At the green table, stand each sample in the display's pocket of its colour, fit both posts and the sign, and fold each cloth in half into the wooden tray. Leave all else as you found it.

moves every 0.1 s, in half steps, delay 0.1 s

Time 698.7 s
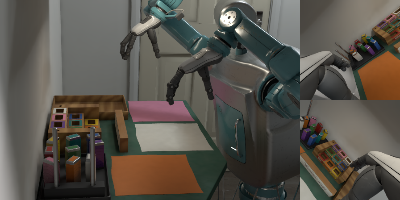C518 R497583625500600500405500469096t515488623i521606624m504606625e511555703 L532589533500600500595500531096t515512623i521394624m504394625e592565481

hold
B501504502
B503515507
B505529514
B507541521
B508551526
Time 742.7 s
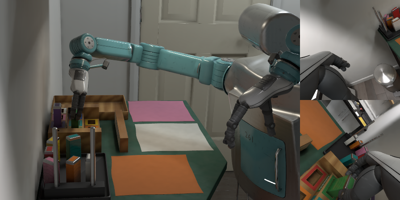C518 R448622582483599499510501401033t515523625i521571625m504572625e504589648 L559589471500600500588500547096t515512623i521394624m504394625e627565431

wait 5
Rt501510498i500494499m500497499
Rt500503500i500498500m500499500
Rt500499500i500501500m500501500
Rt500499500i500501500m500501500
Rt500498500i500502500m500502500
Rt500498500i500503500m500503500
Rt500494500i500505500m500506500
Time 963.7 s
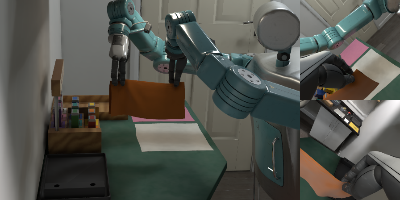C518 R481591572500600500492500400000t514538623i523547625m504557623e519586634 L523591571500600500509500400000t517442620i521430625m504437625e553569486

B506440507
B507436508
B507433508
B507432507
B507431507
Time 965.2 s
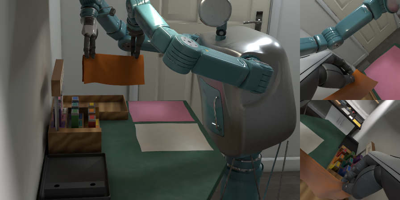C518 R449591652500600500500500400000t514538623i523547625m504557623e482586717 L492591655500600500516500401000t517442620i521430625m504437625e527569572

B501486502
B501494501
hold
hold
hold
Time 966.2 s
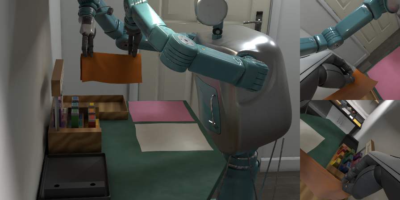C518 R448591656500600500500500400000t514538623i523547625m504557623e479586723 L490591659500600500517500401000t517442620i521430625m504437625e525569578

hold
hold
hold
hold
hold
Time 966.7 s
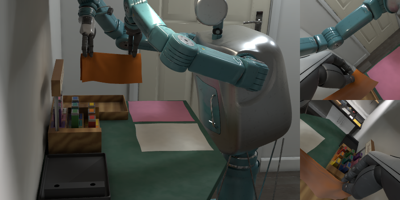C518 R448591656500600500500500400000t514538623i523547625m504557623e479586723 L490591659500600500517500401000t517442620i521430625m504437625e525569578

hold
hold
R493506497497502501500 L493506497
R484512491494504499500 L484512491498498499500
R477518488491504501500 L477516488496498498500
R475520487491504501500 L476518485496498498500
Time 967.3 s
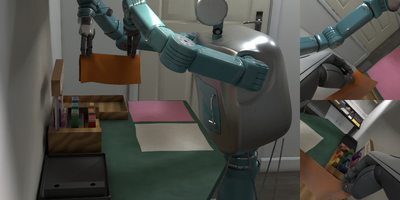C518 R446592655500600498499498400000t514538623i523547625m504557623e479587723 L488592658500600499518499402000t517442620i521430625m504437625e525570578

R475520487491506501500 L474520484496498500500
R473520486488506502500 L474522484496498500500
R471522486488506502500 L471522486494498499500
R470522485488506502500 L471522486494498498500
R470524483487506501500 L470522483496496498500
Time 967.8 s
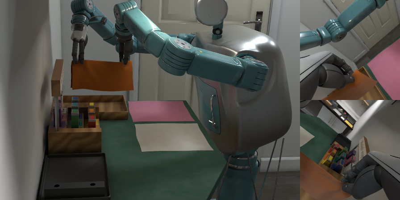C518 R439597651499599488494488401000t514538623i523547625m504557623e479592722 L481598654501600495519495402000t517442620i521430625m504437625e524572579

R470524483487506501500 L469524480496496500500
R470526483488506502500 L471526481496498500500
R472528484488506502500 L472528484496498498500
R477534483491506501500 L477530483496498498500e497508503
R483538484493504501500 L484536482496498500500e501508494
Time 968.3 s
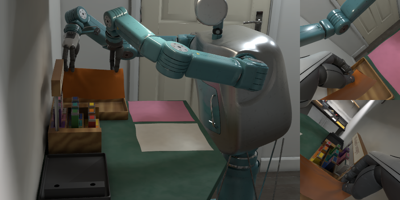C518 R431604646497597478489477403000t514538623i523547625m504557623e479597721 L473604649502600492522491403000t517443620i521430625m504437625e522576581

R492540483 L493540482t501492496
R497542486 L497542486
R499538491 L501538494
R500534500 L500534500
R499530508 L499530506
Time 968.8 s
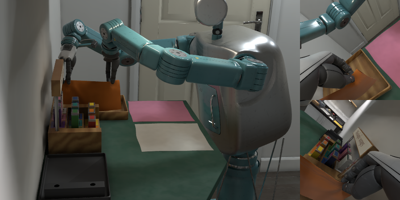C518 R429614642496597475487474404000t514538623i523547625m504557623e480604720 L471614645502599490523489403000t517443620i521430625m504437625e522580578

R499528513 L499528513
R499522517 L498522519
R497518523 L497518523
R495518526501500498500 L496518524
R494520528503500499500 L496522529
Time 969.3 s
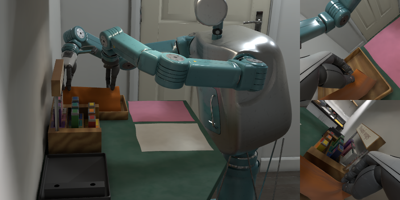C518 R429621646496597475487474404000t514538623i523547625m504557623e480609723 L471621649502599490522489403000t517443620i521430625m504437625e521584580

R495524531504500500500 L497524532
R495528533504500500500 L497526533e494506519
R495528531504500500500 L495528533
R495528531504500500500 L495530531
R495532531505500498500 L495530531
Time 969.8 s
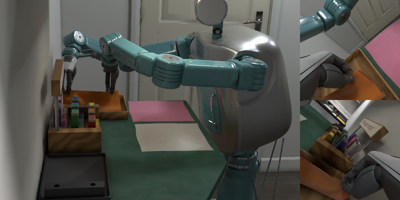C518 R427628654496597478487477403000t514538623i523547625m504557623e481612729 L469628657502599490523489403000t517443620i521430625m504437625e518586586

R495530533 L495530533
R495530533504500500500 L495530531
R496530529504500500500 L497530532
R495528526504500500500 L496528529
R495526526504500500500 L497526527
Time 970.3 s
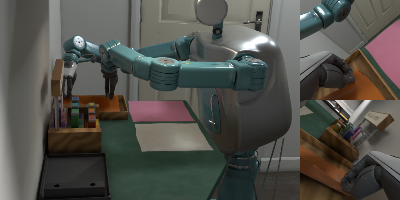C518 R426636662497598482487481403000t514538623i523547625m504557623e483615733 L468636665503599490522489403000t517443620i521430625m504437625e516590592

R496522524504500500500 L498524525
R497520523505500498500e501498513 L497520523
R497516518 L496516520
R497512516504500500500 L497512516
R498508514504500500500 L499508513
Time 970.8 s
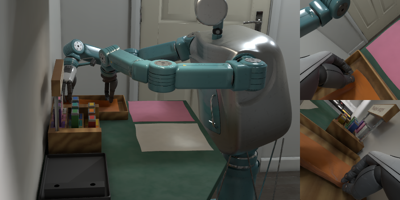C518 R425642669498599485487485402000t514538623i523547625m504557623e483616737 L467642672503599490523489403000t517443620i521430625m504437625e515593598

R498506510504500500500 L500506511
R498504506
hold
hold
Ri496488495m500499500 Lt500493497
Rt502505498i498498499m500506501 L499500502t499505501i499503499m500498499
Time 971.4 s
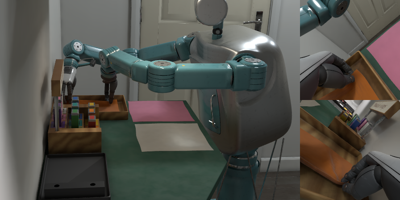C518 R425643671498599488487488402000t514538623i523547625m504557623e483616737 L467643674502599490523489403000t517443620i521430625m504437625e514594600

R500498500t501486501i498519502m500517502 L499498502t499529506i500493501m500487501
Rt501473502i498534502m500525502 Lt499546504i500487501m500483501
Rt501471501i500538500m500520501 Li500486501m500482501
Rt500481500i499522499m500512500 Lt499525499
Lm500493500
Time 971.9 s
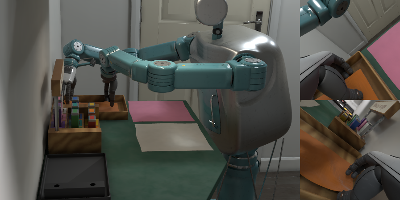C518 R425643671498599488487488402052t515514625i522581626m504581625e483616737 L467643674502599490523489403050t516484625i521417626m504419626e514594601

Rt500495500
Rt500496500 Lm500499500
hold
Rt500497500
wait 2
R499498502 L500498500
R499496502 L500496500
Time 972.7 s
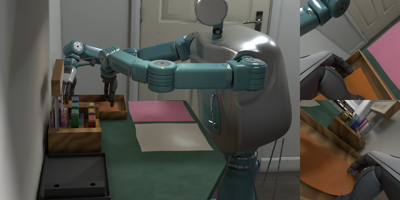C518 R425643671498599488487488402061t515509624i521584626m504584625e483616737 L467643674502599490523489403060t515491625i521416626m504415626e514594601

R500492500 L500492500
R500490500 L500490500e501488498
R500488500t500501500 L500488500
R500484500t500502500 L500484500
R500480500 L500480500
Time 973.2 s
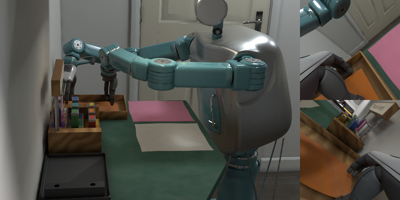C518 R425641671498599488487488402062t515507624i521584626m504584625e483615737 L467641674502599490523489403060t515491625i521416626m504415626e514592601

R503478499 L503478499
R511474494503496499500 L511474496502502501500
R523468488504492500500 L521470492504504502500
R529468484504490500500 L527468488504504500500
R529472484504492500500 L528470486
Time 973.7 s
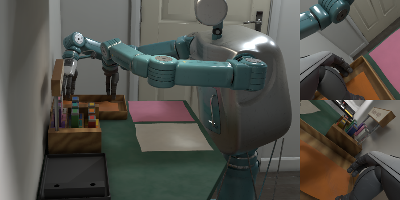C518 R427634670499599490489489401061t515509624i521584626m504584625e482612737 L469634673502600491521491403060t515491625i521416626m504415626e515589598

R530474485504492500500 L530474485503504499500
R533476484504490500500 L532478486504504500500
R537482481503490499500 L535482485504504502500e511488464
R537486481503492499500 L538486484504504502500e511488465
R538488482504492500500 L538488484504504500500
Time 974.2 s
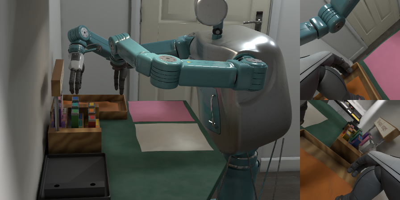C518 R436628666499600493498493400061t515509624i521584626m504584625e481611736 L478628670501600494518494402060t515491625i521416626m504415626e517587589

R539490480504492500500 L538490484
R539492480503490499500 L538490484503502499500
R539492480503490499500 L538490484503504499500
R539490480504492500500 L538492482504504500500
R538490482504492500500 L540492482504504500500
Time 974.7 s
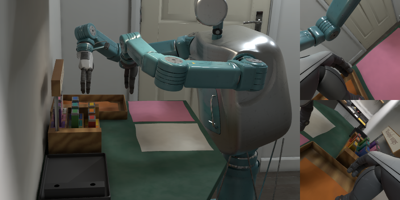C518 R446625661500600496506496400061t515509624i521584626m504584625e481611734 L488625665500600497515497401060t515491625i521416626m504415626e521586579

R537492481504492500500 L539490484503504499500
R534492482503492499500 L534492486503504499500
R523494488 L522496490
hold
hold
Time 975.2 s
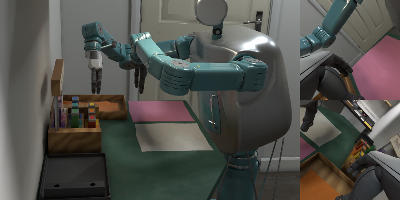C518 R455623656500600500512500401061t515509624i521584626m504584625e481611732 L497623661500600500512500401060t515491625i521416626m504415626e525586572

hold
R500500500 B499500500
B492500500
B478500500
B463500500
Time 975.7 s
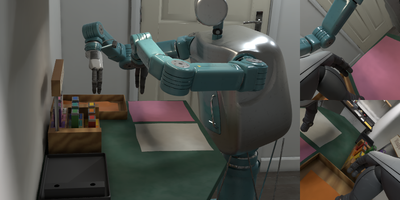C518 R456623656500600500512499401061t515509624i521584626m504584625e482611732 L498623662501600500512500401060t515491625i521416626m504415626e526586572

B452500500
B445500500
B444500500
B448500500
B456500500
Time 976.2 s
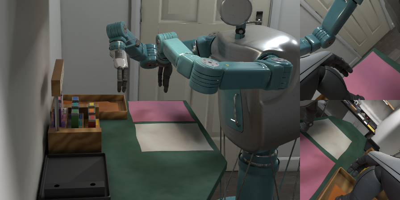C518 R481623664500600499512499401061t515509624i521584626m504584625e507611740 L523623669500600500512500401060t515491625i521416626m504415626e550586580

B468500500
B483500500
hold
hold
hold
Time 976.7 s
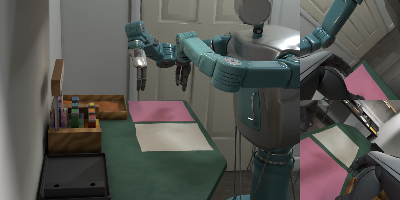C518 R496623668500600499512499401061t515509624i521584626m504584625e521611744 L537623674500600500512500401060t515491625i521416626m504415626e565586584

hold
hold
hold
R500506500 L500506500
R500514500 L500514500
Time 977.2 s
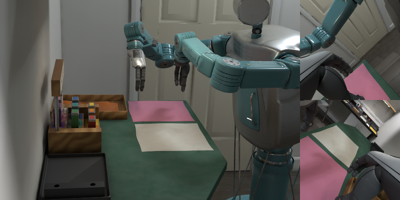C518 R495623668500600499512499401061t515509624i521584626m504584625e521611744 L537623673500600500512500401060t515491625i521416626m504415626e564586584

R500526500 L500526500
R498536499 L498536499
R498544499 L499542497
R498548499 L499546497
R501550498 L498550499
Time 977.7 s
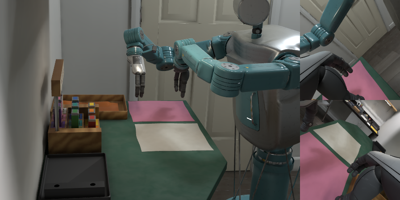C518 R495630668500600499512499401061t515509624i521584626m504584625e522615745 L537630673500600500512500401060t515491625i521416626m504415626e564591584

R501550498 L500550500
R498544499 L500544500
R498538499 L500540500e501514498
R500530500502500501500 L498530499
R500520500 L498518499
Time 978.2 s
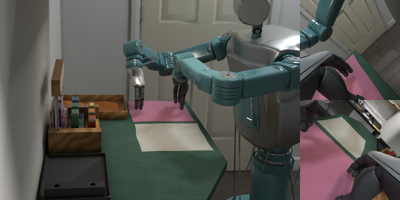C518 R495642668500600500512500401061t515509624i521584626m504584625e524621746 L536642673500600500512500401060t515491625i521416626m504415626e565597583

R500508500 L500508500
hold
hold
hold
R500502500 L500502500
R500504500 L500504500
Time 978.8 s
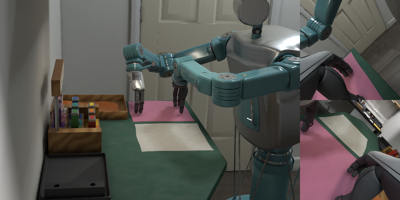C518 R495645668500600500512500401061t515509624i521584626m504584625e525622746 L536645673500600500512500401060t515491625i521416626m504415626e565598583

R500508500 L500506500
R500508500 L500506500
R500508500 L500508500
R500510500i500501500 L501508498
L501508498
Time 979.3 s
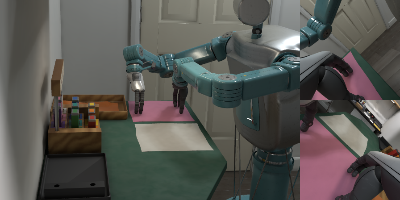C518 R495646668500600500512500401060t515509624i521584626m504584625e525623747 L536646673500600501512501401060t515491625i521416626m504416625e565599583

Lt501500500
Rt500501500m500501501
R500508500
Rm501501501
hold
Li501499499
Rt500502500m501502501
L501508498498500499500
Rt500506500i500496500m500495500 Lt501495500i500506500m500505500
hold
Ri500496500 Li499506501
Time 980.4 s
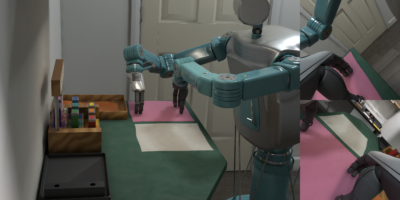C518 R495646668499600499512499401059t515509624i521583626m504583625e525623747 L536646673500600501512501401058t515491624i522418625m504416625e565599583

Ri500495500m500495500 Li500505501m501500500
R499508502t500505500i500495500m500495500 Lt500495500i500505500
Ri500495500 L499510497t500495500i500505500m500499500
Rt500505500i500495500m500495500 Lt500495500i500506500
Ri500495500m500495500 L499508497i500501500
Rt500505500i500494500m500495500
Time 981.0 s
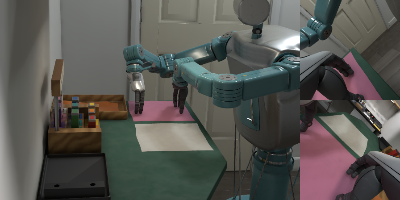C518 R495646667499600500512500401052t515512624i521579626m504579625e525623747 L536646673500600501512501401054t515488625i521422626m504416625e565599583

R499510502m500495500 Lt500495500
Rt500505500i500494500m500495500
Rt500505500i500498499m500495500 Li500501500
Rm500495500 Lt500495500
R499508502t500505500m500495500
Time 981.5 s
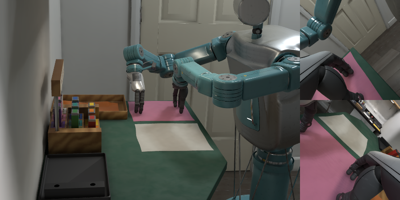C518 R495646667500600499512499401046t515514625i521578626m504572625e525623747 L536646673500600501512501401052t515486625i521421626m504416625e565599583

Rt500506500m500495500 Li500501500
Rm500499500 Lt500499500
Rt500507499 L500508500t501493499i499505499m500502500
R499510502 Lt501485497i499510498m500505499
Rt500506500 Lt502479496i499514498m500507499
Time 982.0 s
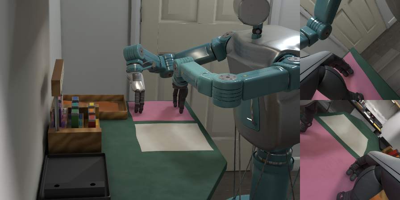C518 R495646668499600500512500401041t515517625i521576625m504571626e525623746 L536646673500600500512500401052t515485625i521421626m504416625e565599583

Rt500502500 Lt501481496i500512498m500508499
Rt501509499i500495500m500496499 Lt501488498i500509499m500509500
Rt502517496i500490498m500493498 L499508497t500492498i500506499m500510499
Rt502522495i500487498m500492498 Lt500494499i500505499m500510499
R499508497t502521495i500490498m500494498 L500508496t500495499i500505499m500510499
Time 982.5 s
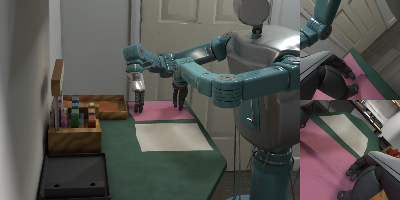C518 R495646668499600500512501401034t515521624i521572625m504568625e525623747 L536646674500600501512501401017t517462621i521438623m504422624e565599583

Rt501514496i500493499m500495499 L500508496t500496499
R499506502t500507498i500494499m500495499 L500508496t500496500i500504500m500507500
R499508502i500494499m500496500 Li500503500m500507500
Rt500503500i500494499m500496500 L500510496t500496499i500504499m500507499
Rt500503500i500493499m500496500 Lt500495498i500505499m501508499
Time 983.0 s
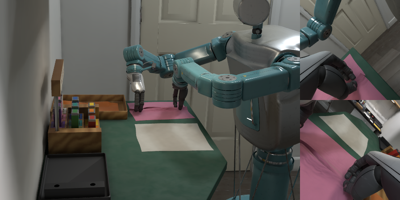C518 R495647667500600500512500401003t517543619i521562623m504559623e525623746 L536646674499600501512501401007t517457620i521442623m504429624e565599583

R498510504t500504500 Lt500494498i500506498
Rt500504499i499493498m500496499
Rt500504499i499492498m500497500 Lt500494498i500507498m500504500
Rt500503499m500497500 Lt500494498m500503500
Ri500493498 Li499508498
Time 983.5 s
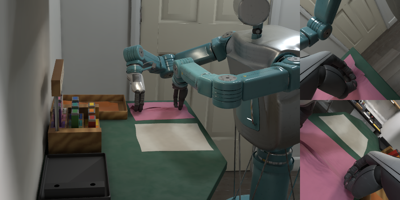C518 R495647667500600499512499401000t517547619i520559623m504554622e525623746 L536646673500600501512501401002t517456620i521442623m505436624e565599583

Rt500503499i500492498m500498499 L502508496t500493498m500503500
Rm500498500 Lt500492497i499509497m500503499
Rt500504499 Lm500503499
Ri500492498m501498500 L499510497t501492497i500510497
Rt501504499
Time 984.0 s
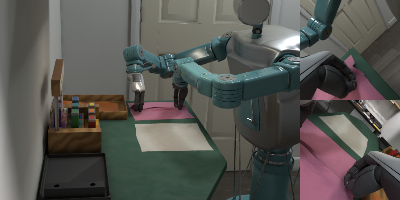C518 R495646667500600499512499401000t516548619i521558624m504552623e525623746 L536646673500600501512501401001t516456621i520442624m505439623e565599583

Rt501505498i500491497m500497499
R498510506 Lt501491497m500502500
hold
L501508498i500510497
R498510504i499491497 Lt501490496m500503499
Li499511496
L502510496i499511496
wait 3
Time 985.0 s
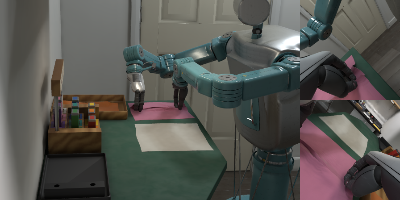C518 R495646667500600499512499401000t517549619i521558624m504550623e525623746 L536646673500600501512501401000t516456622i521443624m505441623e565599583

hold
hold
hold
L501508498
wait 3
R498506506 L501506498
R498502506 L501502498
R497496503 L501496498
R497490501 L501490498t501489496
R500484500t501506498 L501486498
R502484501 L500484500i500511496
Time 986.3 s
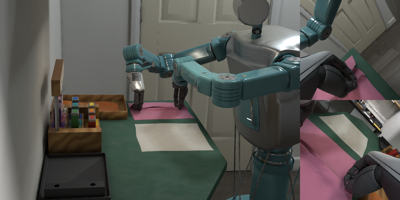C518 R494645668500600500512500401000t516548620i520557624m504550623e525623746 L536645673500600500512500401000t516456622i521443624m505442623e565599583

R501482498m500498499 L500482500m500501500
R501482498i500491497 L500484500i499512496
L500490500t501489495
R500498500t499493505i500500502m500500503 Lm500501500
Rt499493504i500499501 Lt501488495
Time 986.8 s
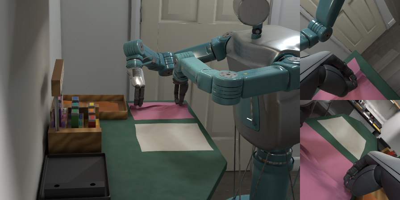C518 R495641668500600500512500401000t516548620i521556624m504550623e524621746 L536641673500600500512500401000t516456622i521443625m505443623e565597583

Rt499495503i500497501m500498502 Li500512495
R500500500t499499501i500494500m501500500 L500500500
Rt499494500i500501500m500508500 Lt501489496i500511496
R500500500500496500500t500489500i500508499m500513499 L500500500500498500500t500500499i499502499m499494502
Rt500484500i500517500m500518500 L500500500500496500500t499518502i499487500m499484502
